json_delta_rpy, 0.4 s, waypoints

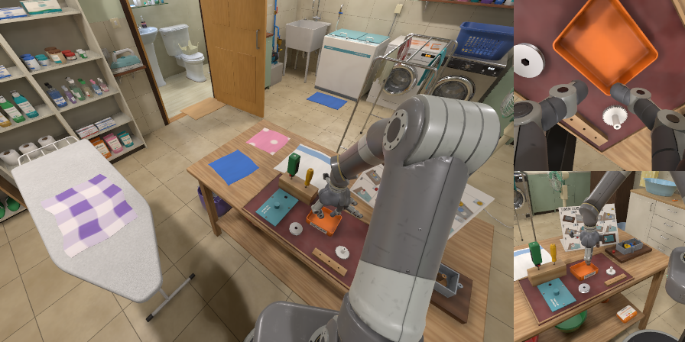R 551 -46 920, 1 -4 -100, 25 -97 4, 25, tips 0 -25 176, 30 125 157, 0 23 178, -30 123 159. Base. Camera 20 170 1679, 69 11 -72, 16 -99 0

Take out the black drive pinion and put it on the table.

{"arm": {"position": {"x": -47.8, "y": -141.1, "z": 2.9}, "rotation": {"roll": -0.5, "pitch": 0.1, "yaw": 19.3}, "thumb": {"thumb_x": 0.0, "thumb_y": -0.7, "thumb_z": 0.2}, "index": {"index_x": 0.0, "index_y": -0.7, "index_z": 0.4}, "middle": {"middle_x": 0.0, "middle_y": 0.5, "middle_z": 0.3}, "ring": {"ring_x": 0.0, "ring_y": 2.8, "ring_z": -3.0}}, "base": {"forward": 0.1, "left": 0.0, "turn_left": 0.0}}
